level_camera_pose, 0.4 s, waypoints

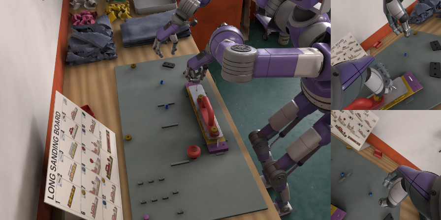R -44 754 1129, 0 100 0, -98 0 -19, 37, tips 15 21 125, 24 72 125, 6 73 126, -10 40 66. L 76 807 1011, 0 100 0, 98 0 18, 20, tips 15 -28 124, 24 -63 125, 6 -64 125, -11 -43 56. Base. Camera 915, -5 70 72, 100 7 0
R489689532500600500402500481037t500500500i500500500m500500500r500500500 L519702503500600500598500518020t500500500i500500500m500500500r500500500 B500500500

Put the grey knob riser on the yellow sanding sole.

Ri500501500m500500499 L519707503500600500598500518005t501489497i499506498m500505498
